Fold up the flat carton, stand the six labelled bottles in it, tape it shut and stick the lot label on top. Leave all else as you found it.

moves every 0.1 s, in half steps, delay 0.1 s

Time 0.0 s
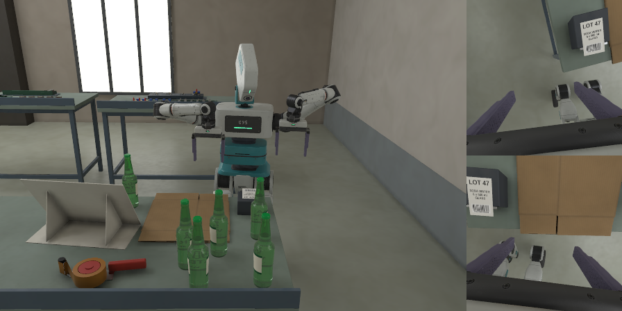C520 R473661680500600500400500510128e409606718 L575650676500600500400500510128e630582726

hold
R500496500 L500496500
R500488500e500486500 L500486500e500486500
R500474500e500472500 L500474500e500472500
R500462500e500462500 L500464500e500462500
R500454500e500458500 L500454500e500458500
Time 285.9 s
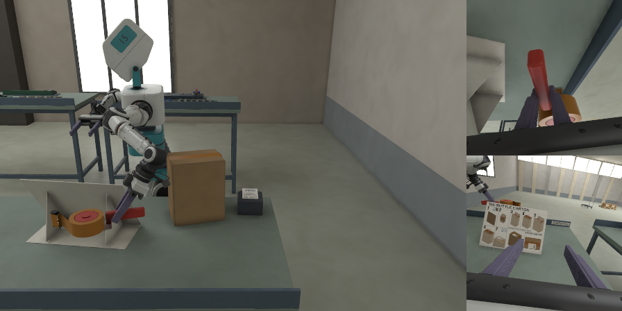C520 R305636700493524403400500508088e310613841 L400661529446582482531500405022e388590596

R500534500e500534500 L500532500e502532501
R500530500e498530499 L500526500e502528501
R500530500e498530499 L499524502e500530500
R499530502e500530500 L499526502e500532500
R499524502e499524502 L500520500e499530502
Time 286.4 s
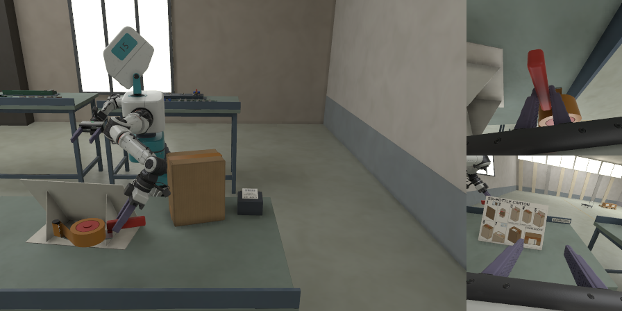C520 R305644700493524403400500508088e310620840 L400669529446582482531500405022e388598596

Re498512499 L500508500e499518502
hold
hold
hold
hold
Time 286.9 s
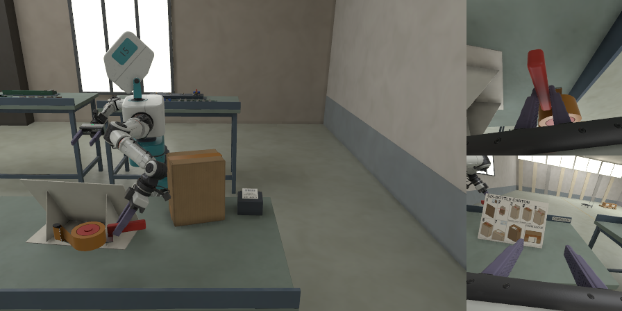C520 R305647700493524403400500508088e309623841 L400672529446582482531500405022e388602597

L499520496499502502500
L500548494499504502500
L501580490499506504500
L500598487497506503500
L500596492497504503500
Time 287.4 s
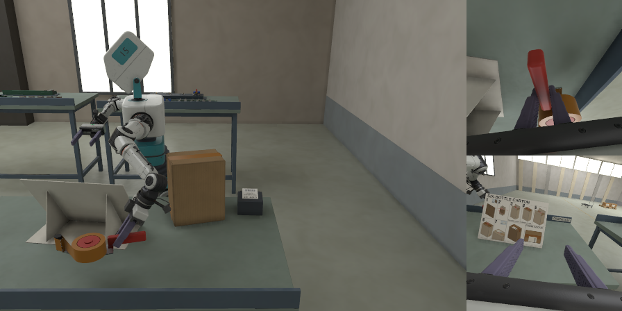C520 R305647700493524403400500508088e309623841 L400686528445582485527501404022e393607596

L499582498
L500564500
L501548498
L501530498
L498514499
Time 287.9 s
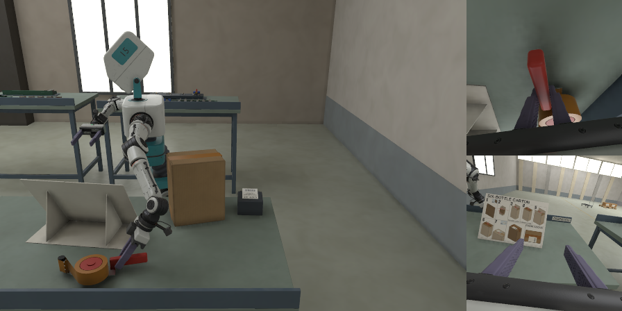C520 R305647700493524403400500508088e309623841 L400706527445582485526500403022e404616596

L498504499
hold
hold
L500496500
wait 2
L500496500
hold
L500496500
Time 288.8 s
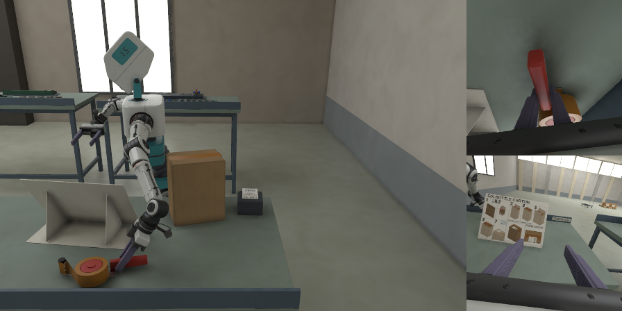C520 R305647700493524403400500508088e309623841 L399707527445582485526500403022e406618597

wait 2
R500500500500500500460 L498498499500500500530
R500500500500500500460
R500500500500500500460
hold
R500500500500500500460
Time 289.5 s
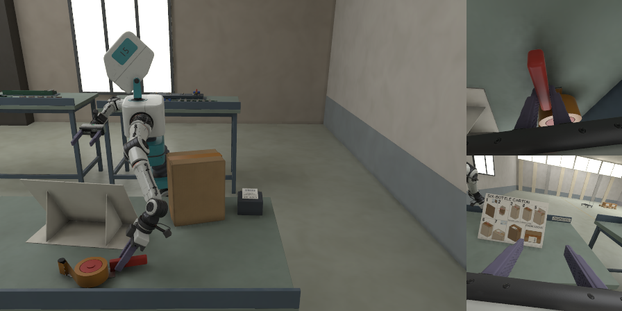C520 R305647700493524403400500508083e309623841 L399707527445582486526500403027e406618596

R500500500500500500460
R500500500500500500460
R500500500500500500460
R500500500500500500460
R500500500500500500473
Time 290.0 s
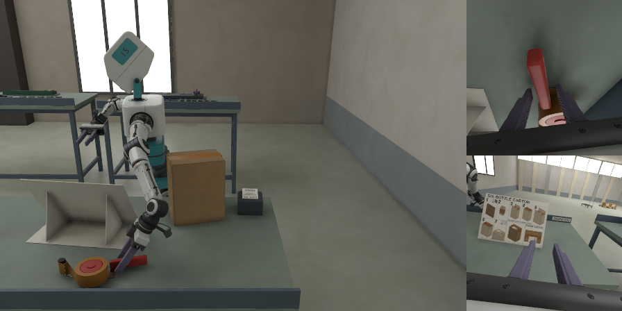C520 R305647700493524403400500508017e309623840 L399707527445582485526500403052e406618596

hold
hold
hold
hold
R491496503503504497500 L510488503
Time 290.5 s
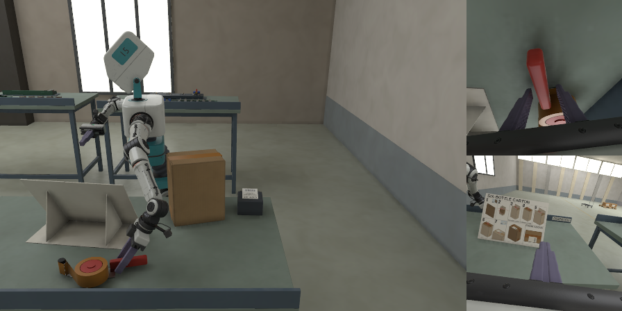C520 R305647700493524403400500508000e309623840 L399707527445582485526500403052e406618596

R472488508510514495500 L523468507
R450478512520524489500 L538442513
R430468519530536484500 L553414518496502499500
R416462529534542483500 L548400522492502493500
R413458539535540481500 L530394526486502485500
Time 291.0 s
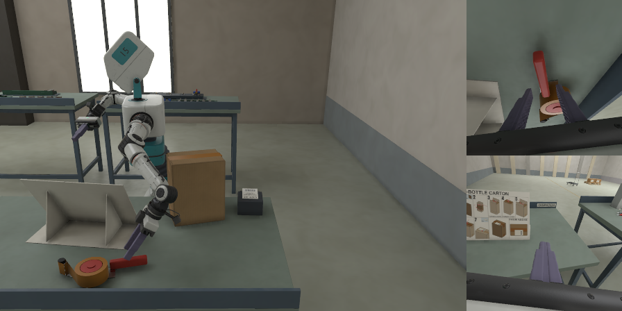C520 R293642704476542413405507530000e308612839 L409692530446582484526498403052e401614596

R411454547535538479500 L514390531481500480500
R413450553536538477500 L502388536481496473500e384442518
R414446558536538477500e504422459 L492386539482494470500e380446531
R415442560538536476500 L485386544484494468500e382462540
R418442559537534473500 L481392544485496466500e386478547
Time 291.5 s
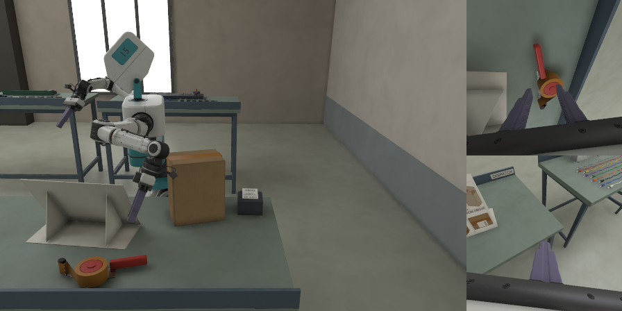C520 R266626720461577449426508567000e308585828 L411658540470589465525472407052e366598602

R421444554535534473500 L474398545485496466500e394484554
R426448551534532477500 L470400545484496468500e404494557
R440458541527526481500 L467400547481498465500
R458472529519518487500 L460400549480498463500
R476488516510510495500 L453400553478498462500
